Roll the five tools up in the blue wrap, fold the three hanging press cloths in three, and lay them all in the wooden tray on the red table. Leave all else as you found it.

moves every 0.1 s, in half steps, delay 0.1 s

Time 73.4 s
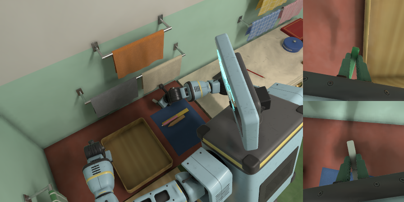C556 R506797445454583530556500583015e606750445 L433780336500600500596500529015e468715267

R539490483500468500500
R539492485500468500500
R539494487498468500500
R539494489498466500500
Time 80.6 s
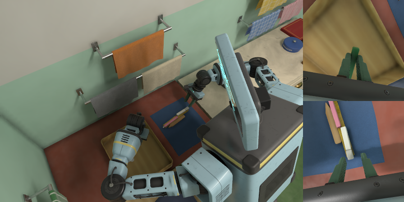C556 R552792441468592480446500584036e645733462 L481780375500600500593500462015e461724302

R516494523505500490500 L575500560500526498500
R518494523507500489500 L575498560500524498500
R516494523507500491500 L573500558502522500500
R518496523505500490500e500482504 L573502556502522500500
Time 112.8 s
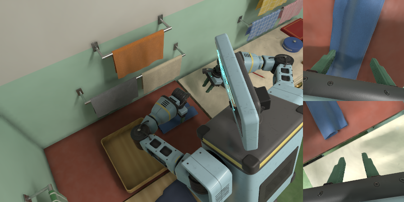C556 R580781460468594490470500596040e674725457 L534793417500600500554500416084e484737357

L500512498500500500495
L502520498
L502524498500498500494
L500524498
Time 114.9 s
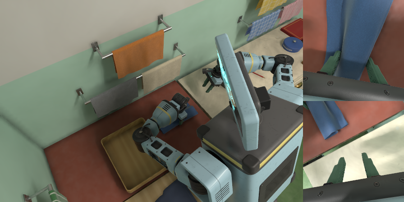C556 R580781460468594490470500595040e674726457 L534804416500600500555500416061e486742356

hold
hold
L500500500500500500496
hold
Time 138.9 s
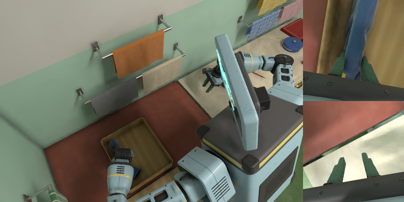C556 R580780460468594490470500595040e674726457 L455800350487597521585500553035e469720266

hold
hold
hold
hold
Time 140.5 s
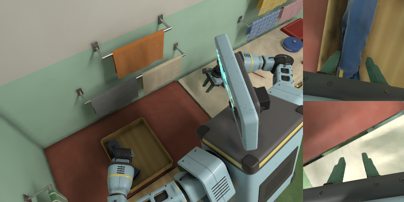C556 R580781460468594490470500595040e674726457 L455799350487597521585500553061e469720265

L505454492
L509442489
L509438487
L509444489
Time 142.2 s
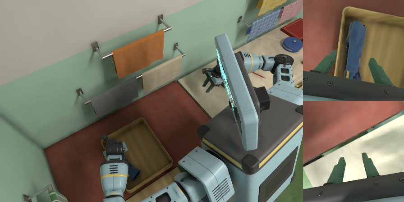C556 R580781460468594490470500595040e674726457 L444779357485594532590499545081e470716264

L449494539512512505506
L447492539511510507500
L451492538510510505503
L462496529508508505500
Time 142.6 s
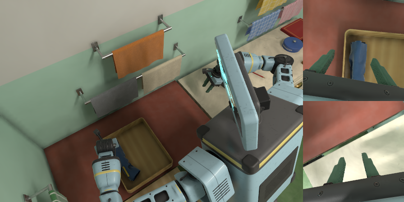C556 R580781460468594490470500595040e674726457 L433777365485590541593499537090e467719270

L473498518506506503500
L487498509
hold
L500500500
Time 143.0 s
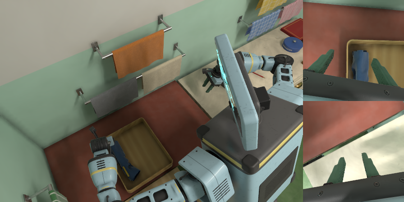C556 R580781460468594490470500595040e674726457 L429777368485588544594500534090e466720272

hold
L502500500500498500497
L513502493494496497497
L527502484485494493500
L540504478477492490500e497494506
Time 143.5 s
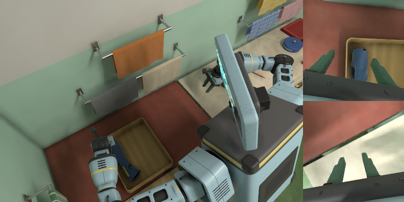C556 R580781460468594490470500595040e674726457 L431777367485590541593499536087e466720272

L548508474473490488495e495494510
L546512474473490488500
L542516476475490488497
L536518479477490490500
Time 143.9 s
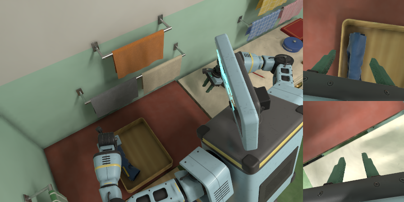C556 R580781460468594490470500596040e674726457 L442779361491598519590499544079e465720274

L532520479479490490497
L527522482483492491500
L521526484485492491500
L517534486487492493500
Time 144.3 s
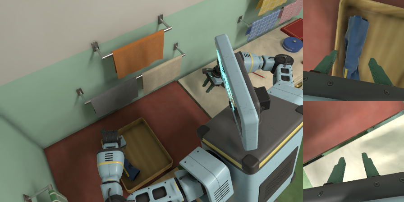C556 R580781460468594490470500595040e674726457 L448784356497600505586500550076e465722277

L513542491489492493500
L507546493
L502546498
L498546500
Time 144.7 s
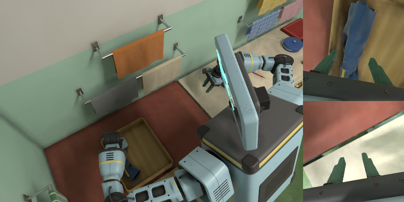C556 R580781460468594490470500595040e674726457 L450793355500600500585500553076e464725279

L498546500500500500500
L500536500
L502532500
L502532498
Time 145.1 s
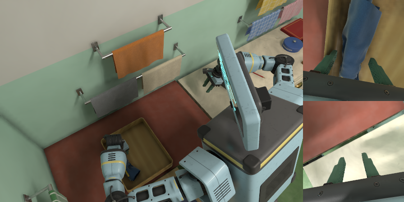C556 R581780460467594490470500595040e674726457 L450799355497600499584503554076e465727281

hold
L504530500
hold
L504532500505502490497
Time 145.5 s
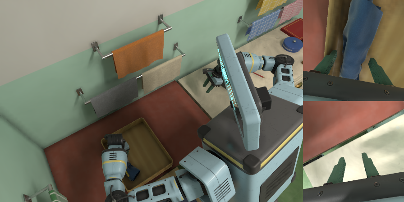C556 R581781460467594489470500595040e674726457 L449799355495600498584505554076e464728281

L506544499507502485500
L510554501508502479497
L512558501508502479500
L512560503508502481497
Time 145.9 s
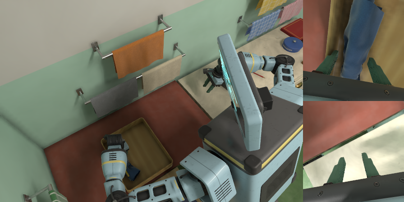C556 R581780459467594490470500595040e674726457 L449799355496600499584504554071e464728281

L492506503500500498500
R492500503
L499504506507500491503
hold
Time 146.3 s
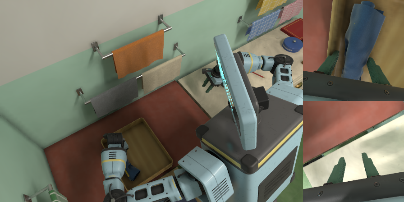C556 R580781460468594489470500595040e674726457 L447799355493600497584507554068e464728282

hold
L502506498
hold
hold
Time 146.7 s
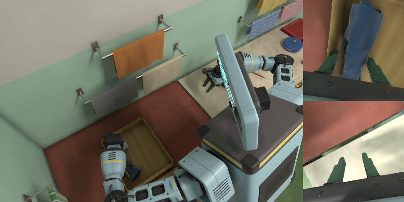C556 R580781460468594490470500596040e674726457 L448799355495600498584505554071e464728281

hold
hold
hold
hold
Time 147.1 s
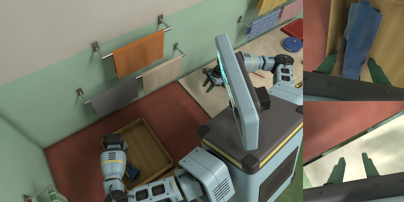C556 R580781460468594490470500596040e674726457 L448799355495600498584505554071e464728281

hold
hold
hold
hold
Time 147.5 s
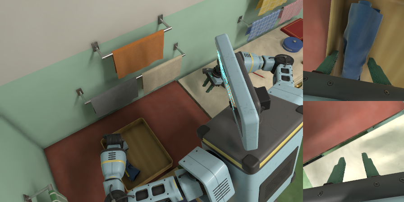C556 R580781460468594490470500595040e674726457 L448799355495600498584505554071e464728281

hold
hold
hold
hold
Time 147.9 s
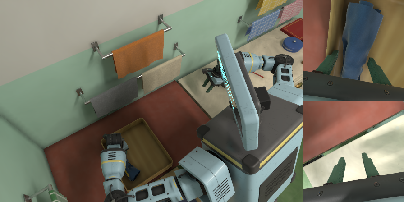C556 R580781460468594490470500595040e674726457 L448799355495600498584505554071e464728281

hold
hold
L504504498503500492497
L508500497507502485500
L512502497507502487497
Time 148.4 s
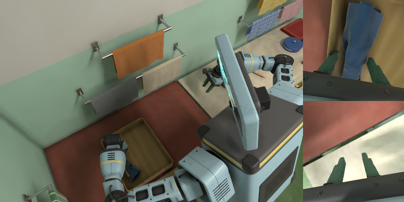C556 R580781460468594490470500595040e674726457 L448798355498600499585502553068e464728281

L514504497
L514508497500498496497
L508510497
hold
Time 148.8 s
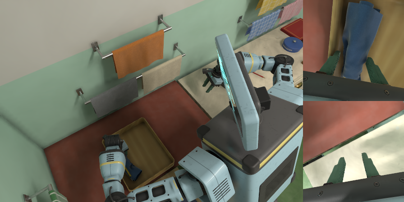C556 R580781460468594490470500595040e674726457 L450798355501600501585498553063e465727280

hold
hold
hold
hold
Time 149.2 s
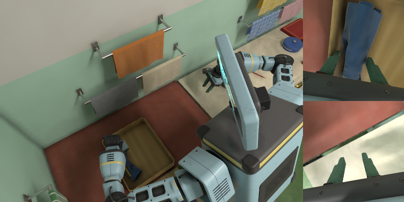C556 R580781460468594490470500596040e674726457 L450798355501600501585499553063e465727280

hold
hold
hold
hold
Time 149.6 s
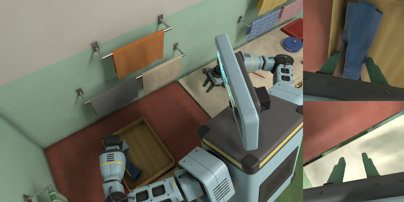C556 R580781460468594490470500595040e674726457 L450798355501600501585499553063e465727280

hold
hold
hold
hold
